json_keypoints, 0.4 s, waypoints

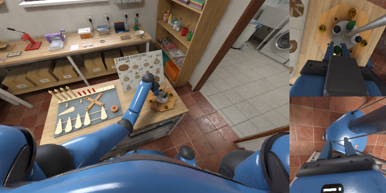R 83 -216 697, -34 1 -94, -58 79 22, 40. L 582 -81 874, 22 -33 -92, -87 -50 -3, 26. Base. Camera 103 2 1498, 58 2 -82, 3 -100 0
{"right": {"points": [124.1, -217.0, 809.5, 100.7, -239.7, 690.2, 65.9, -192.6, 703.1]}, "left": {"points": [556.3, -41.6, 984.5, 562.3, -92.6, 873.6, 602.6, -69.4, 874.9]}, "base": [0.0, 0.0, 0.000]}

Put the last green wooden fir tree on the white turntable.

{"right": {"points": [124.1, -216.9, 809.5, 100.7, -239.5, 690.2, 65.9, -192.4, 703.2]}, "left": {"points": [553.5, -64.4, 983.2, 569.7, -109.0, 872.5, 587.6, -99.3, 873.1]}, "base": [-0.1, 0.1, 0.000]}
